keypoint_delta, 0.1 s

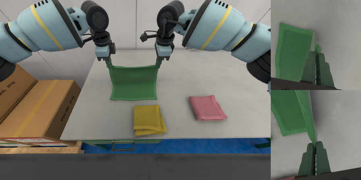R 117 298 398, 0 100 8, -1 -8 100, 4. L -133 297 394, 0 100 9, -1 -9 100, 4. Base. Head 0 52. Camera 1265, 0 79 61, 100 0 0

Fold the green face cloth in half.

R500514517500499503500500494 L500513517500501494500499503
